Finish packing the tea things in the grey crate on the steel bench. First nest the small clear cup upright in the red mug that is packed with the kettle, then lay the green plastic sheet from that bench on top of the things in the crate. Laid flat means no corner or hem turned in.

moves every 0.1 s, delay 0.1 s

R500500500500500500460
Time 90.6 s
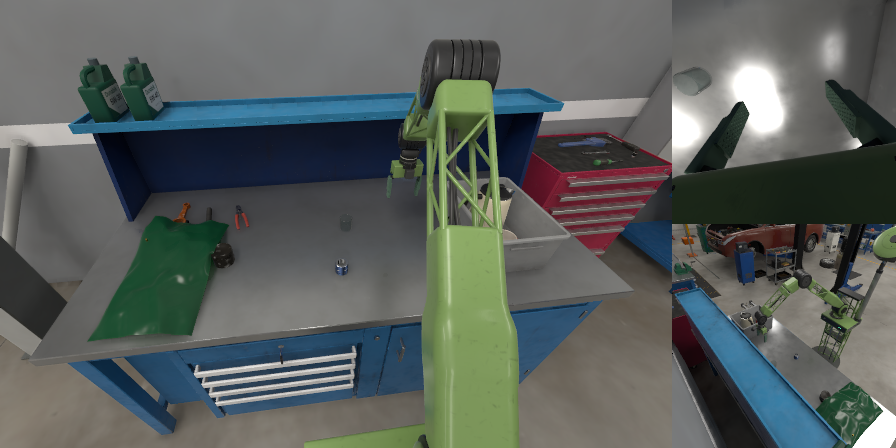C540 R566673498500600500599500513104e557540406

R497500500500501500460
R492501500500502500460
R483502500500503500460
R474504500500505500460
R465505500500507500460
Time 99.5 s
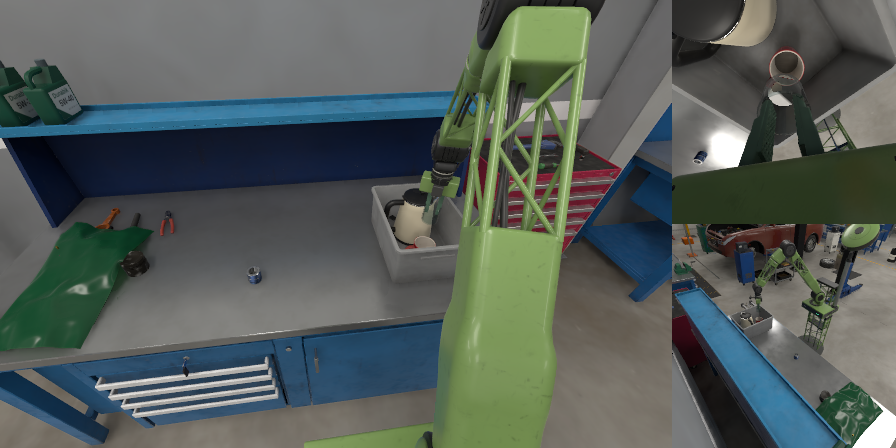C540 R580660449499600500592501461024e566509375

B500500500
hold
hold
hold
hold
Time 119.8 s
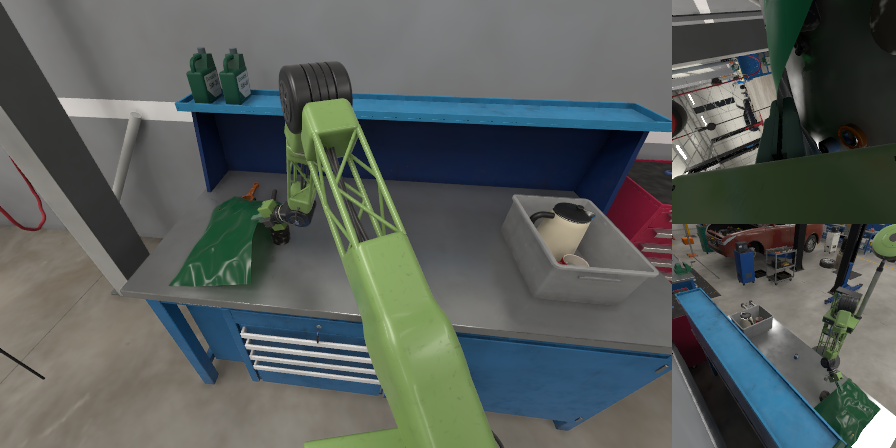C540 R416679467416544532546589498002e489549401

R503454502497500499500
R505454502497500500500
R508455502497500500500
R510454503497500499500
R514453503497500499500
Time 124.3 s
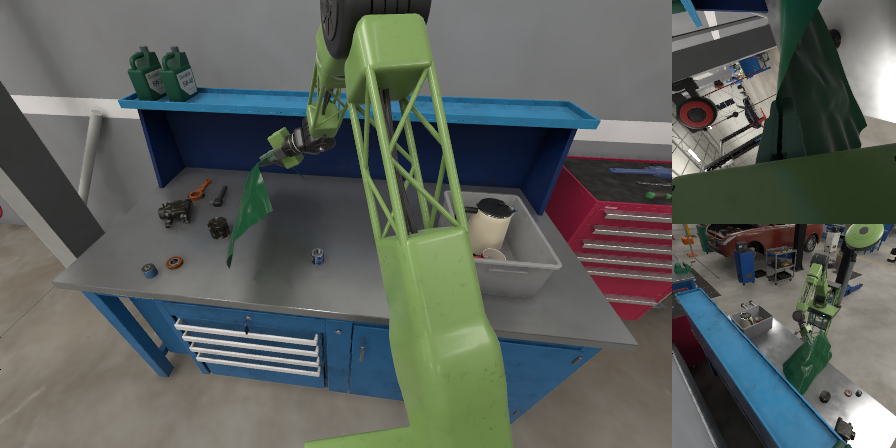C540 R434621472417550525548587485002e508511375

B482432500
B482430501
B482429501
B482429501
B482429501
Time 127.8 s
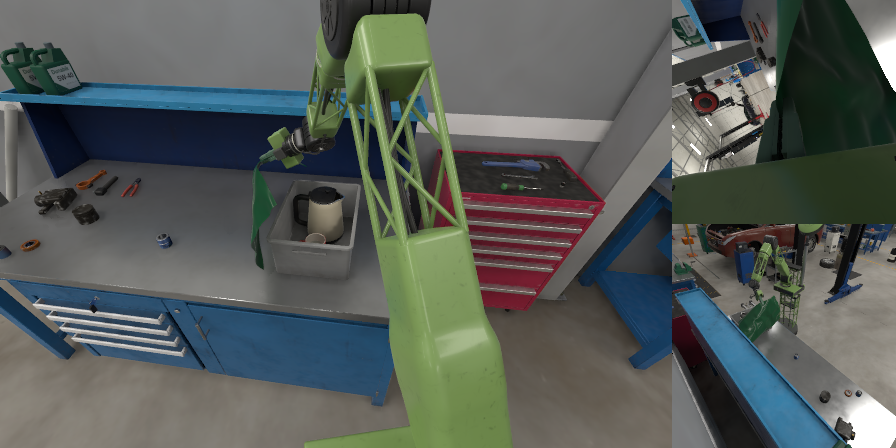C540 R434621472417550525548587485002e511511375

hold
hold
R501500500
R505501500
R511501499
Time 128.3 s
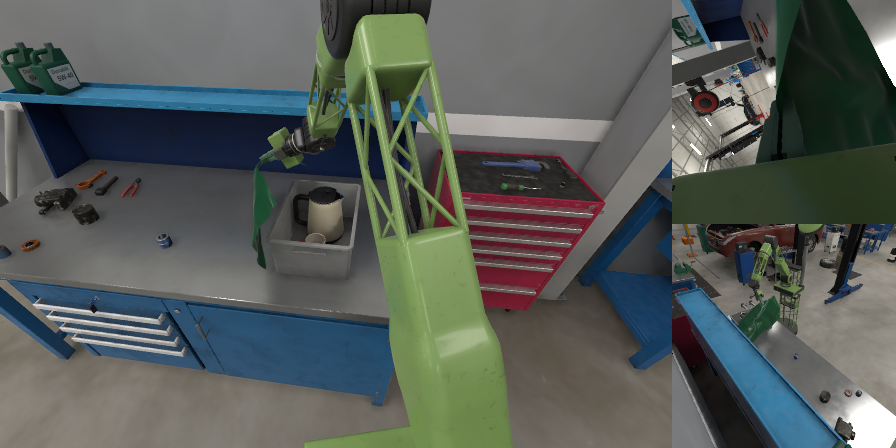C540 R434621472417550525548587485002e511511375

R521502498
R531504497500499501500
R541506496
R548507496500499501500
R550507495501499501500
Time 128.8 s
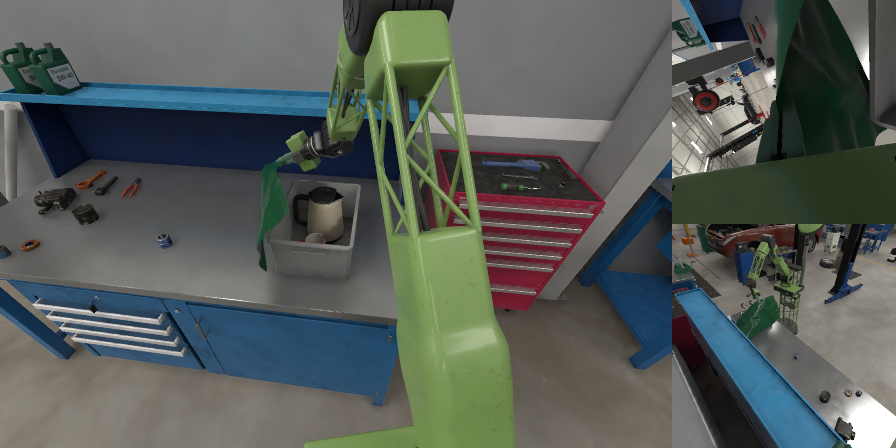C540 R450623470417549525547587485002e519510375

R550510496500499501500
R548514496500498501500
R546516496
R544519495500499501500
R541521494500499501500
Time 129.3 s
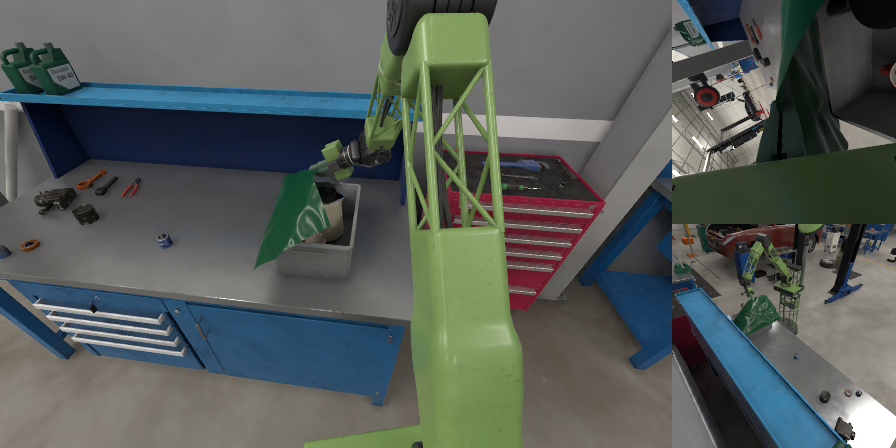C540 R476630468415547523546588487002e534511379

R539525496500499501500
R536527496500498501500
R532530496
R528530496500499501500
R523528496
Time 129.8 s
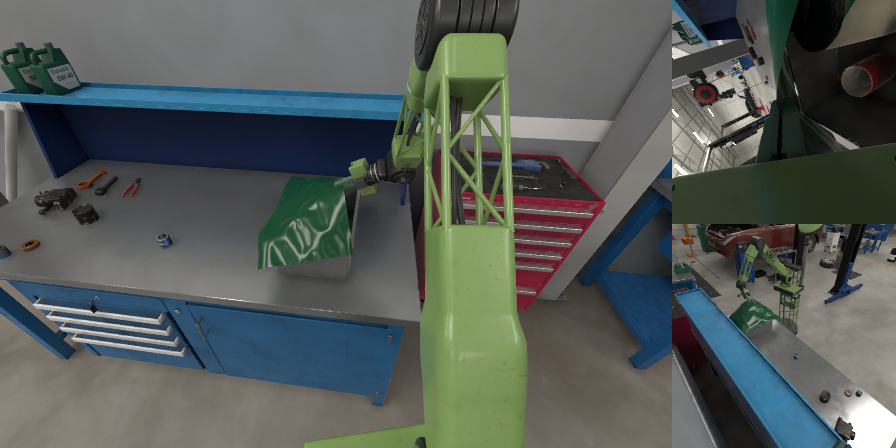C540 R496644466414546522544589489002e547518387

R519527497500499500500
R516527497500499500500
R515528498
R514528499501499501500
R512527499
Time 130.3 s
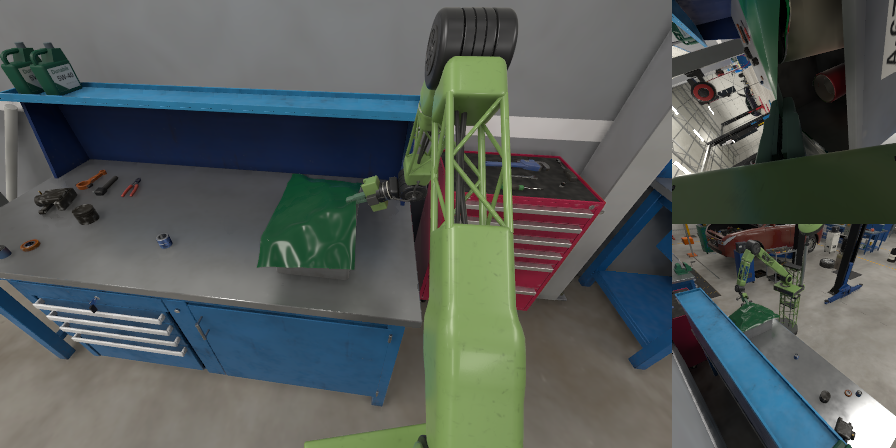C540 R506659464413544521543590489002e555528397

R508521499
R505513499500500500495
R503506499
hold
hold
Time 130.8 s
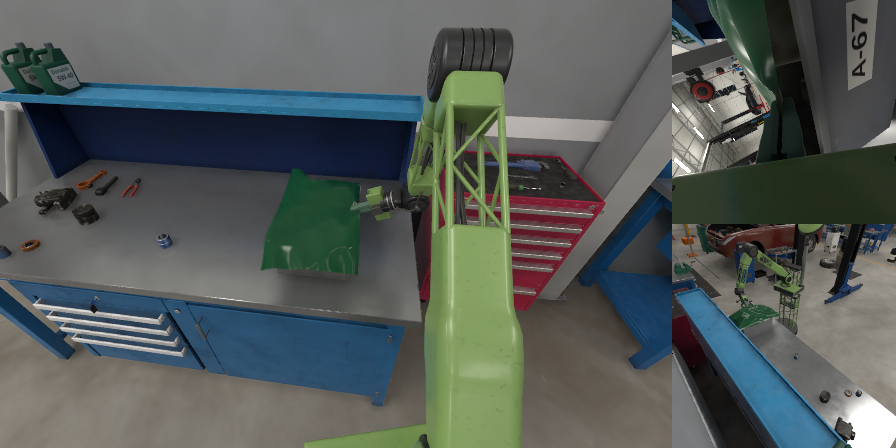C540 R509668464412543520542590490002e559535402

hold
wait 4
R499501500
hold
hold
R500500499
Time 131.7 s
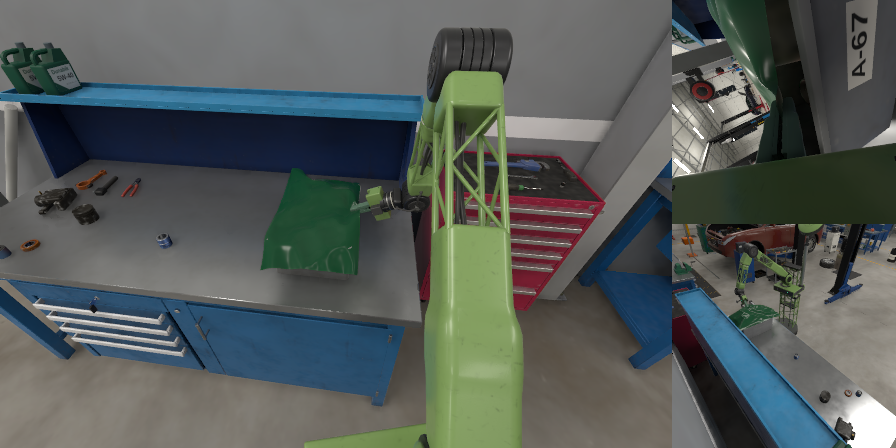C540 R509668464412544520542590490002e559535402

hold
hold
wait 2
R500500500500500500520
hold
hold
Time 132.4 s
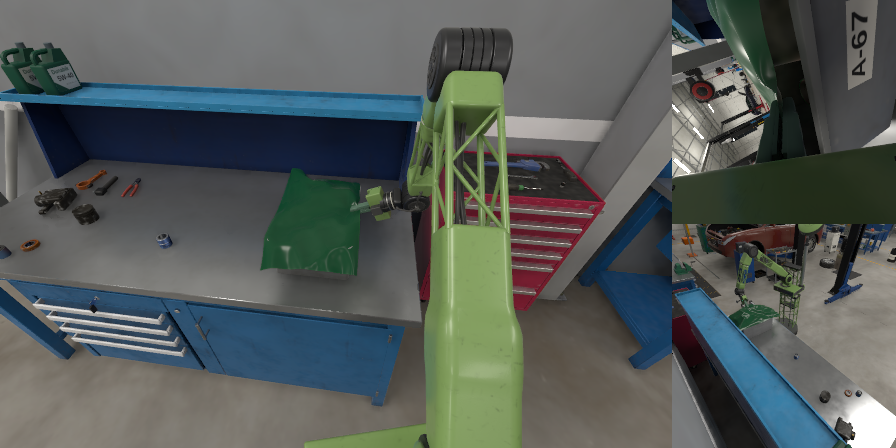C540 R509668464412544520542590490004e559535402

hold
hold
hold
R502499500499500499500
R506499499499500498500
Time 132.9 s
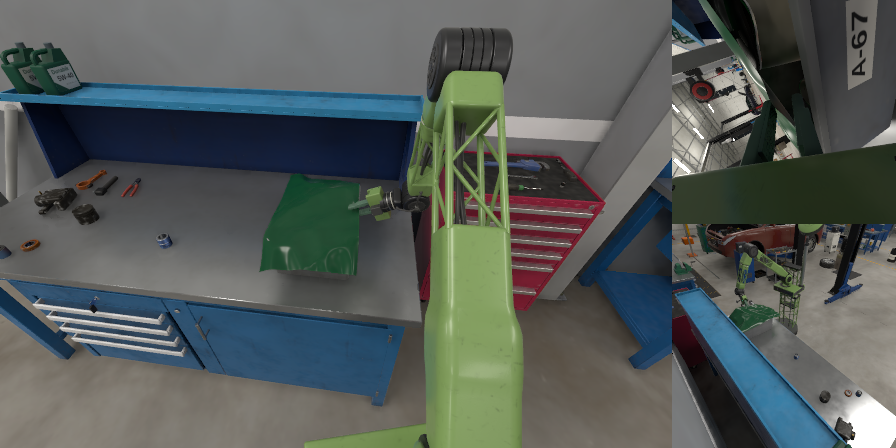C540 R509668464412544520542590490022e559535402

R513498497500500497500
R521497495499500495500
R526493494498500494500
R526489493498500493500
R525483494498500491500
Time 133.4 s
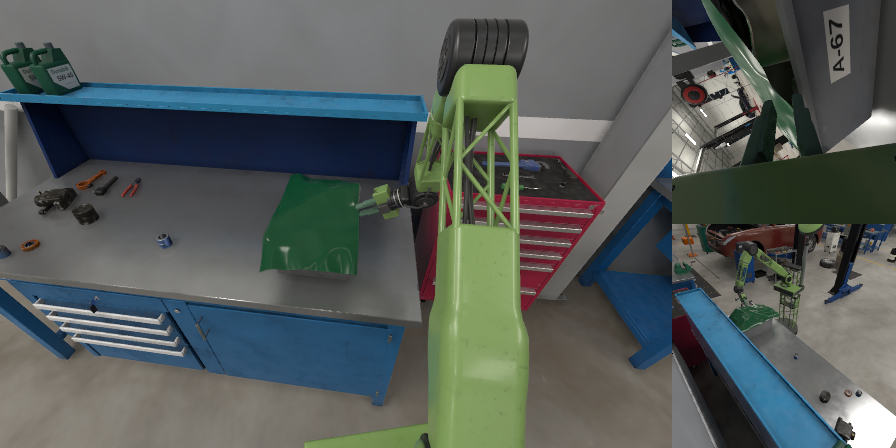C540 R517666462416550519549587489022e563531398

R523475495498500490500
R519470495498500491500
R516471496498500492500
R511477498498500493500
R507484498499500495500
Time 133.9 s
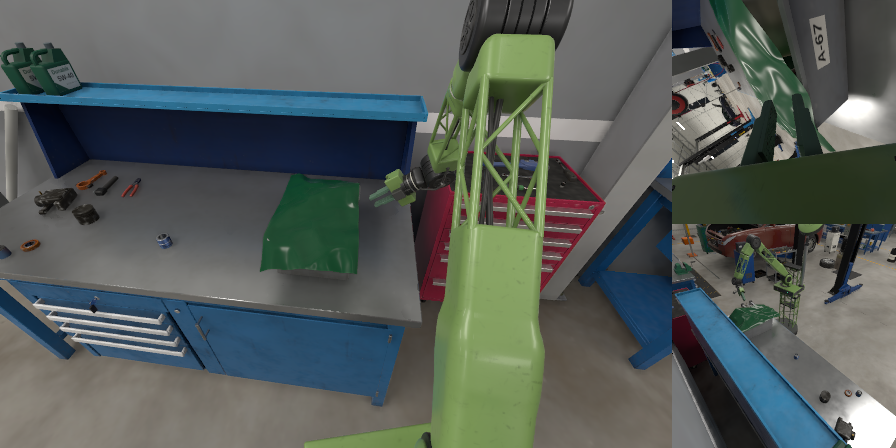C540 R529653459425563518562577486022e565517384

R504492499499500498500
hold
hold
hold
hold
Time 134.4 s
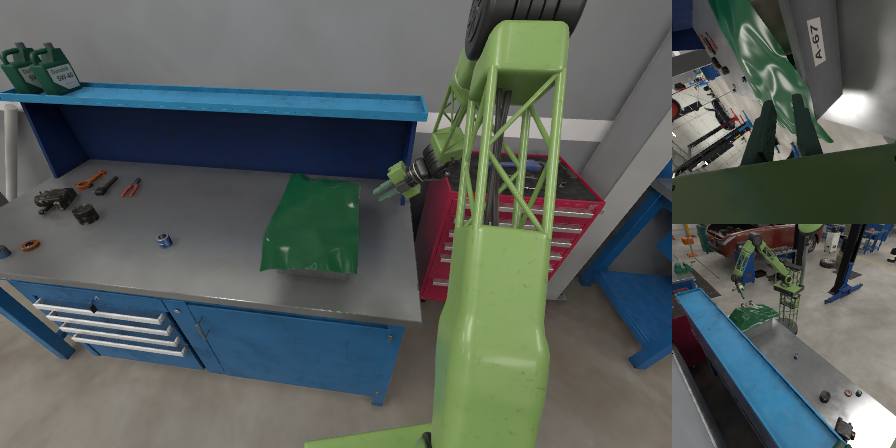C540 R531649459428567517565574484022e565513380

hold
hold
hold
hold
hold
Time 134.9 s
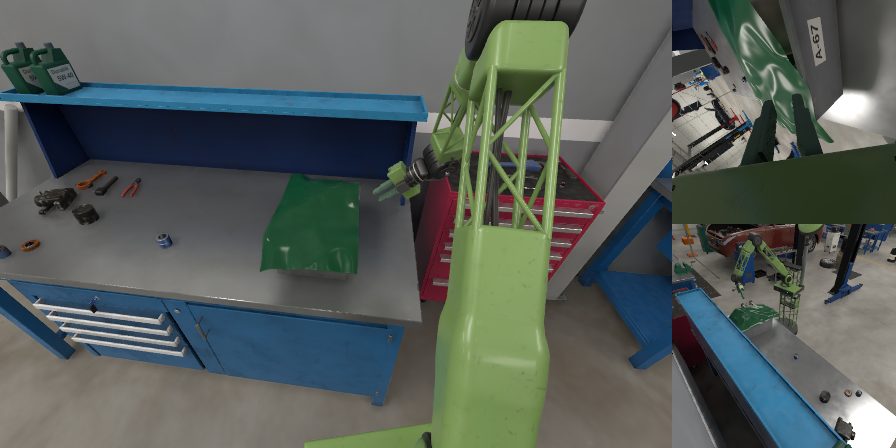C540 R531649459428567517565574484022e565513381

hold
hold
hold
hold
hold
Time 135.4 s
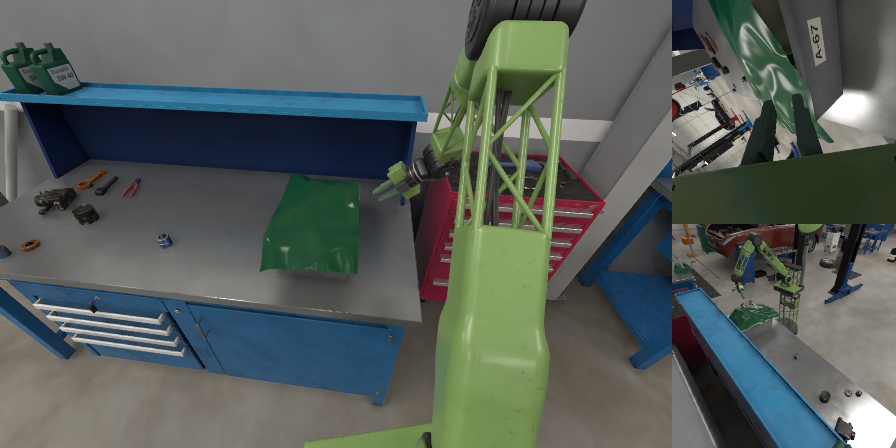C540 R531649459428567517565574484022e565513381

done
